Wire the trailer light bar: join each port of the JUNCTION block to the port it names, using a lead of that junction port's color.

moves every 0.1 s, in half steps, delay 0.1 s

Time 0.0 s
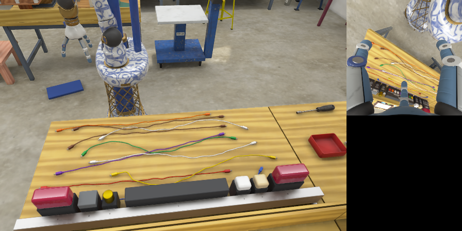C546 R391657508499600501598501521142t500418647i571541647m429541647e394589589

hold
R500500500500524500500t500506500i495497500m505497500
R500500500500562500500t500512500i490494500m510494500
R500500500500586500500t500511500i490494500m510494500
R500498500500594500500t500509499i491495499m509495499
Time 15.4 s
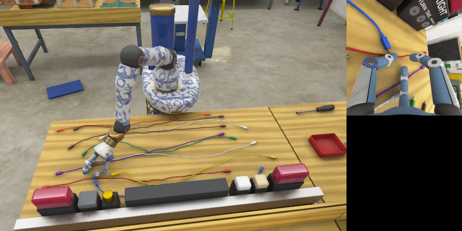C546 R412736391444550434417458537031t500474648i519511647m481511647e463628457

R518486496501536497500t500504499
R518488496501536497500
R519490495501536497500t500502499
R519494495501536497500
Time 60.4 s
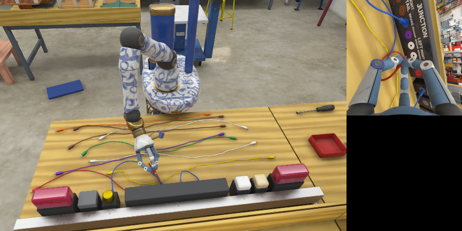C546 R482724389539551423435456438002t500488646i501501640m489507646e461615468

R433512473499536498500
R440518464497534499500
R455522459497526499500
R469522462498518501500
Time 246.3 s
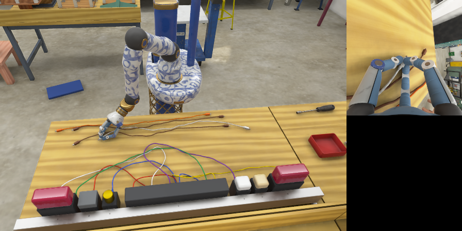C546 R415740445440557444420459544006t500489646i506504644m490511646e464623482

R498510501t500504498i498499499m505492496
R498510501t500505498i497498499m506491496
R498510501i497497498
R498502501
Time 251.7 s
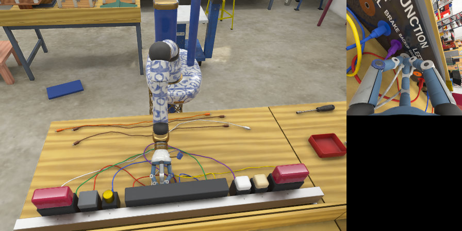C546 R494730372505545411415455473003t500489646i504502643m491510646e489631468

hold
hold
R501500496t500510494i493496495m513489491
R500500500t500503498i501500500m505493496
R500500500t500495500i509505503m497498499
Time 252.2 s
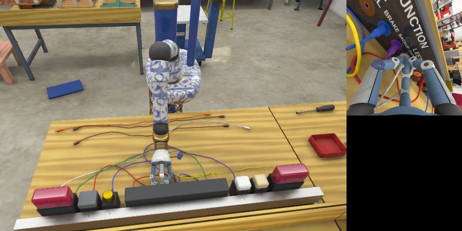C546 R494730372505545411415455473003t500489646i504502643m491510646e489631468

Rt500493501i512507504m494500501
R500500500500496500500t500493501i511507504m493500501
R499502504500492500500t500494501i506504502m493500501
R494506519500492500500
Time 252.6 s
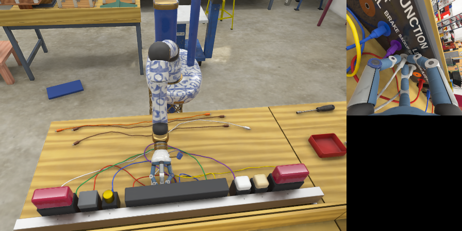C546 R494730372507545411415455471018t500482646i515508646m486510647e489630468

R492508531500492500500t500502500i497498500m501498500
R493504522t500505500i495497500m504498500
R496500506500498500500
Rt500505500i495497500m504498500
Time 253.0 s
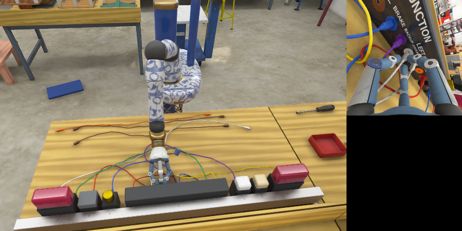C546 R493731376511545411417455468015t500484647i513507647m486508647e485630469

Rt500505500i495497500m504498500
Rt500505500i495497500m504498500
Rt500499500m505497500
R501498496i500499499m505497500
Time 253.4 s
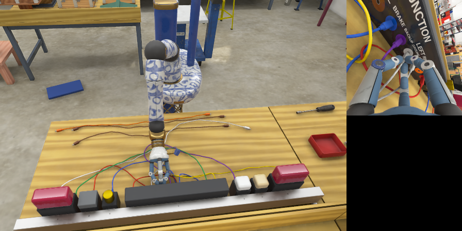C546 R493731376511545411417455467006t500488647i509505648m490506647e485630469

R502498493t500503499i497498498m502499499
R502498489t500515493i483491489m515492490
R505498483t500526485i471484477m527486477
R504498482t500531478i465480466m535481467
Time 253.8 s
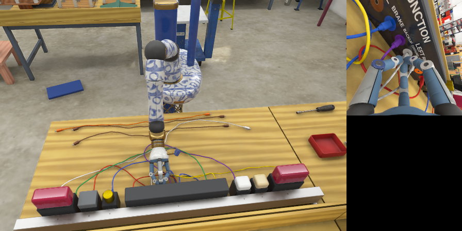C546 R492731375511545411417455467003t500488647i506504646m491504647e485630469

R504498482t500530479i467480467
Ri468480468
Rm536482467
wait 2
R506502487
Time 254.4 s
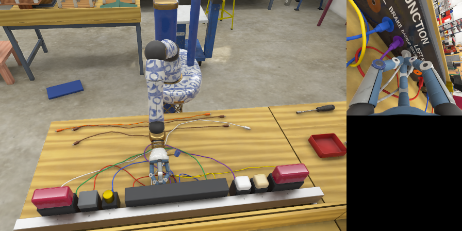C546 R493730374510545411417455467001t500490646i504504645m490503647e485630469

R507502485
R507502485
hold
hold
R504500492t500525483i472482472m533484471
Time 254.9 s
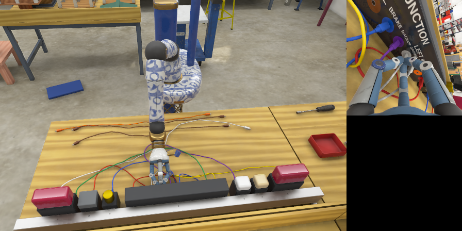C546 R493730374510545411417455468001t500490646i504504645m489503647e485630469

R501500497t500511492i487491488m518492486
R501498502t500494499i507503499m499503497
R500496506t500488501i515507501m491507500
R505478519t500487502i517508502m490508501
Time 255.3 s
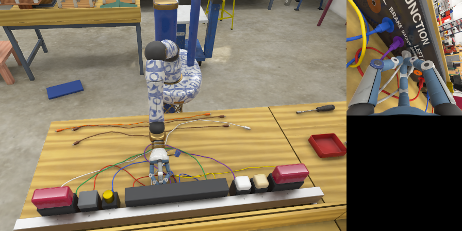C546 R493730374511545411417455467009t500485645i508506644m488506645e485630469

R513462536498496501500t500491502i512506503m490507502
R531462555492486501500t500497501m496503501
R548474568487476498500i501500500m500501500
R561488574484472497500t500501500m501499500
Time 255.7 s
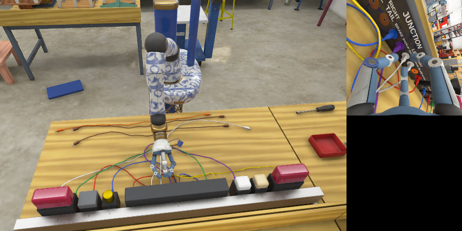C546 R498723384517541410419453464030t500477647i520511647m479512647e485623473

R569498573484470497500m501499500
R571502572489470498500e502506495
R570502570490470497500e506508494
R570504570492470496500
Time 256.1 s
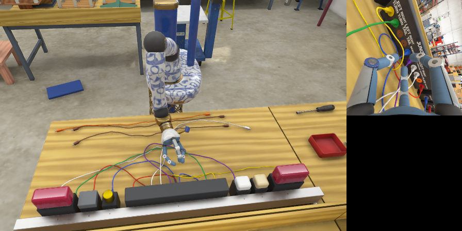C546 R515722402539531413428451451029t500478647i520511646m480511647e484623474

R570504570495470498500
R572502570497470499500
R573502571501470502500
R572502570504470505500
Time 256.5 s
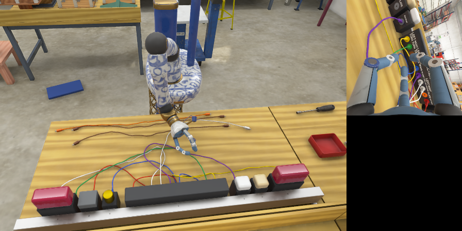C546 R529722415555529421438450439029t500478647i520511646m480511647e485623474

R571502568508470505500
R574500569511468507500
R574500569512468510500
R573498567511470513500
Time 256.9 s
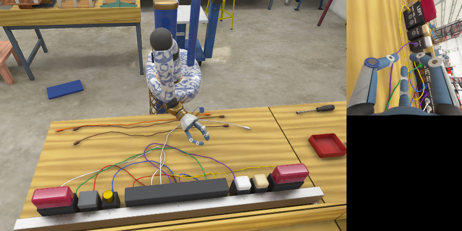C546 R545722431569536437456452424029t500478647i520511646m480511647e490619475

R573498567514472514500
R574498564515472518500
R573498565513472519500e550462537
R573498567510476516500
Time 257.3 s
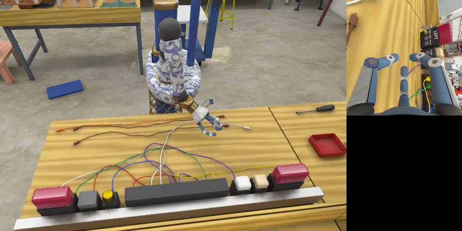C546 R562722446575550457479456413029t500478647i520511646m480511647e499612482

R573500567509484512500
R574500569505492507500
R576504568
R578514561
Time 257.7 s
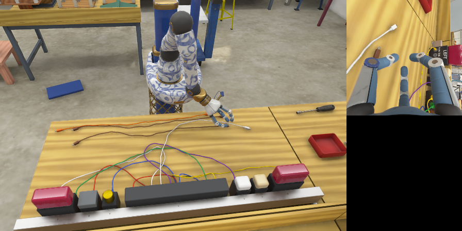C546 R578723462575557467492459409029t500478647i520511646m480511647e511607488

R577524549502500499500
R563532528
R544536510
R523522500
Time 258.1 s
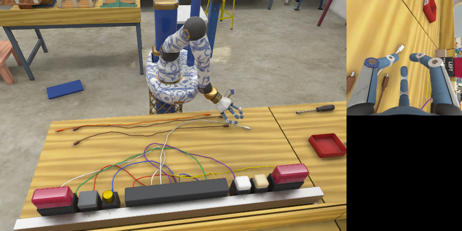C546 R593729470575558468492460409029t500478647i520511646m480511647e525612487

hold
hold
hold
hold
R528514490500498500500
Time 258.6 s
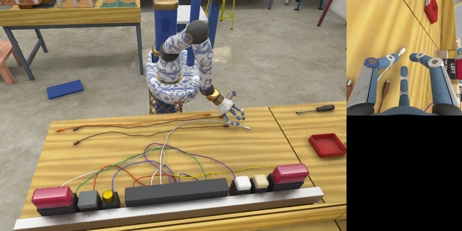C546 R595731470575558468492459409029t500478647i520511646m480511647e528615485

R555528480t500503500i498499501m503499500
R553534481t500509500i493497501m508496500
R532534488t500512500i490495500m510494500e532536488
R515526495t500503499i496498498m504497498
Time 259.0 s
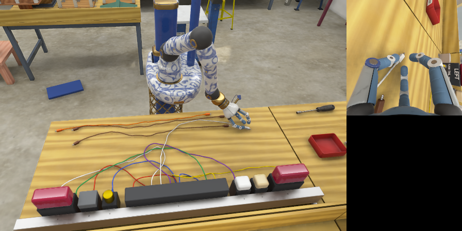C546 R604737467575558468493460409020t500483647i516509647m484509647e534623482

R506514498498500501500t500506497i491495496m509495496
R500512500t500505497i493496496m507493495
R500514500m505493497
R500512500m503491497
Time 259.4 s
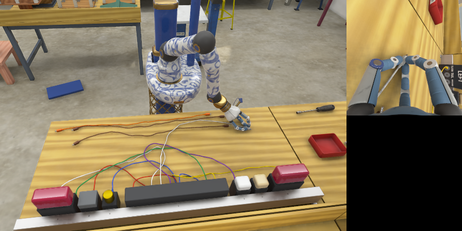C546 R605740466575557468493459409007t500488645i508505644m491510645e536625481

R499512498m503490497
Rt500502499m503489497
R499508498m505491497
R499496498
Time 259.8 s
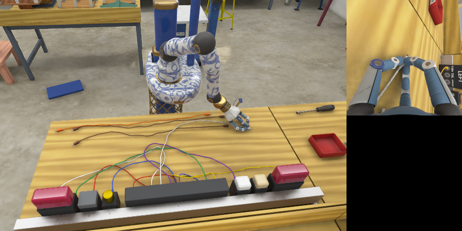C546 R605740467576557468493459409005t500490644i506504643m491511645e536625481

R499480498
R498462501
R498452501t500505498i501500500m503495498
R498468501t500503499i503502502m500496500
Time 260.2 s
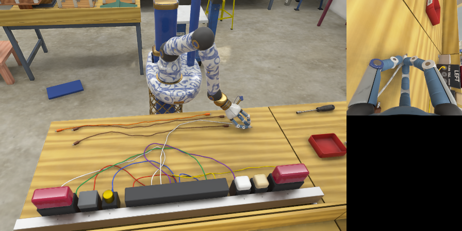C546 R605734466575558468493459409005t500487646i506503643m491509645e534621483

R500488500i504502502m499496500
hold
Rt500503499
hold
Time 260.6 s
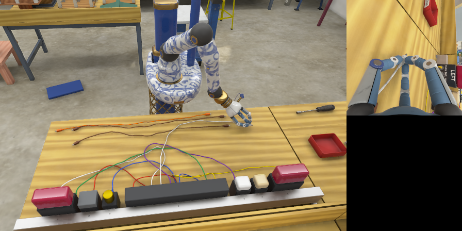C546 R605732466575558468493459409009t500487646i509505645m489509647e532617485

R501498496t500504498i499499499m504496497
R501496474t500505497i497498498m506496496
R502492448499504498500t500506497
R503490433499518498500i497499499m505495497
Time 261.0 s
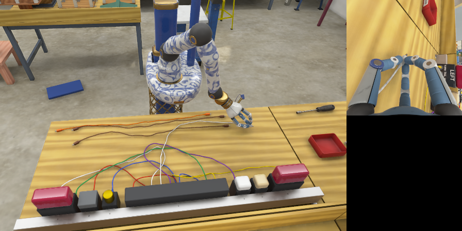C546 R605731462575557467492459409007t500487645i508504643m491510646e531617485

R506488428497530499500
R508488427497536497500t500506498i498499500m504493498
R507488425497538497500t500507497i497498499m506492497
R505488426497538497500t500508496i496498498m507491495
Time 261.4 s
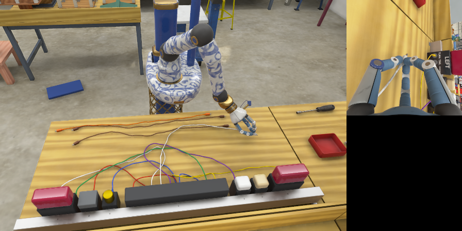C546 R606729446567556451472458414005t500488646i505503643m491510646e533618485

R505488426497538497500t500510495i495497497m509490494
R507488425497538497500t500511494i495497496m510489492
R507490425497538497500t500512494i494496496m511488492
R507490425497538497500
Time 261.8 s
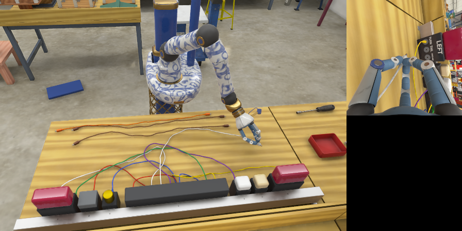C546 R607727429552553433449457426002t500488645i503502642m492510646e539620488

R507490425497538499500i495497497e550524520
R509492424497538499500i496497497
R509496424497538497500
R509504424497538497500
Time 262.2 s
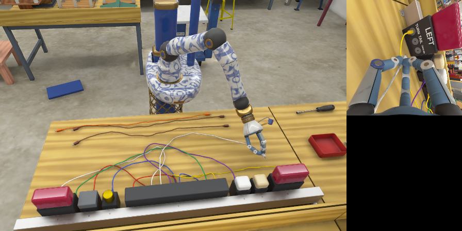C546 R608725411532551420430457444002t500489645i503501641m492510646e549625491

R508512429495536498500
R508520440497528499500
R505522449497518499500
R500516470497510499500t500512493i497498498m511487492
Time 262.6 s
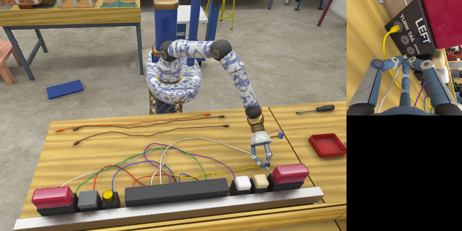C546 R609729395512549414418457464002t500489645i503501641m492510646e558641489

R499506492
hold
hold
hold
R498498484503512501500
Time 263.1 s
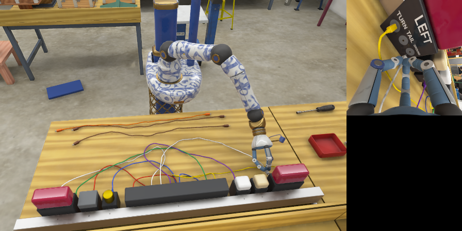C546 R609730394511549413417457465002t500489645i503501641m492510646e558643488

R497500469506524500500
R499502473504518501500i498497498m511486491
R501500485
R500498489
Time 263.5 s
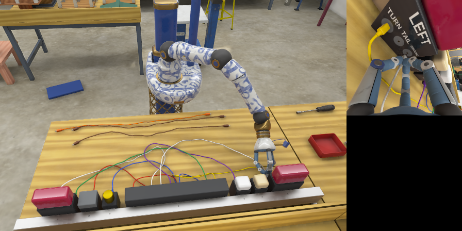C546 R608730389501551414414457474002t500489645i503501641m492510646e559648486

R500500489t500512493i498498499
R500500489
R500500489
R500502489
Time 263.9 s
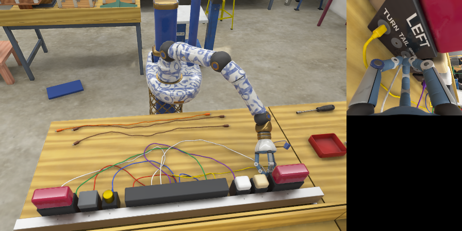C546 R608730387500551414414457474002t500489645i503501641m492510646e558650485

hold
R499500492
Ri499499499
hold
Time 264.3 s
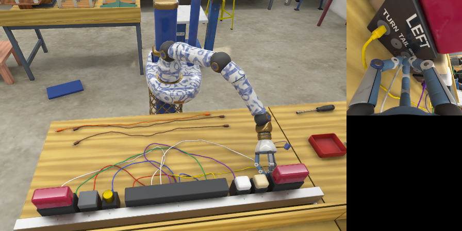C546 R609730387500551414414457474002t500489645i503501641m492510645e558651485

hold
R499500496500500500500t500506497i499499500m506493496
R500500500t500500501i500500501m500500501
R500500500t500499500i501500500m499500500
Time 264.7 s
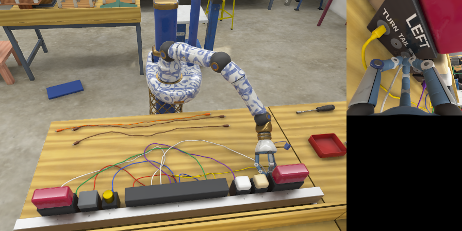C546 R609730387500551414414457474002t500489645i503501641m492510645e558651485

Rt500498500i502501500m498500500
R499500498500494500500t500498499m498500499
R498500501500488500500t500498499i503502500m498501499
R494504513500484500500m498501500
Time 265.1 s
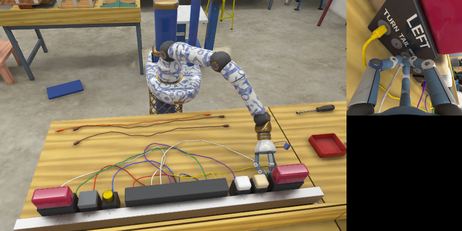C546 R609730387503551414415457471007t500486645i505501642m490511646e558650485

R493510522500486500500t500500502i505504505m498495501
R495506517500492500500t500501502i504503505m499495501
R498500505t500502502i502502504m501495501
Rt500504500i498499501m503497500
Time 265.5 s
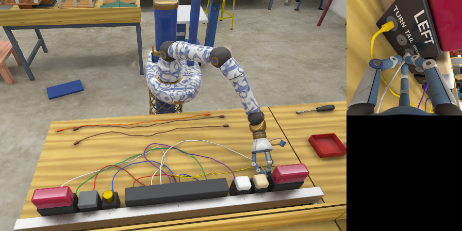C546 R608731390510551415417457464011t500486647i510505646m487508646e557645486

Rt500505500i496498500m504497500
Rt500505500i496498500m504497500
Rt500501500i499500500m501500500
R501498496t500512494i485492491m515491491
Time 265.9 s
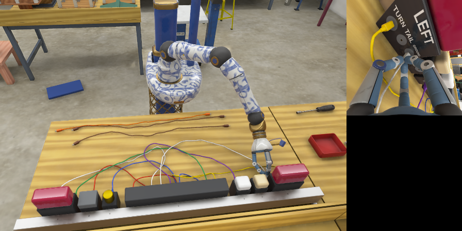C546 R608731390510551415417457464005t500490647i508504647m490506647e557645486

R499498492t500523486i472484478m528483478
R497498486t500530478i465480466m536479466
R497498480t500527481i470482471m534481470
R496500478t500522486i476486479m529485477
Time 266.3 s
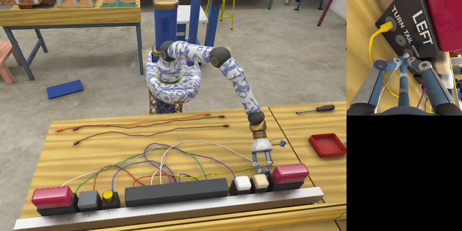C546 R608731389510552415417457464000t500493645i501501643m491503646e557645486

R497498475t500518489i482489485m525488482
R497500475t500514492i486491490m520491487
Rt500510495i491494494m515494491
Rt500506497i496496497m510497495
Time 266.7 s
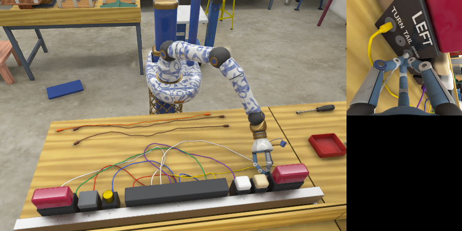C546 R608731389510552415417457463000t500492646i501502644m490502646e557645485

Rt500505498i498497498m508498496
hold
Ri497497498
hold
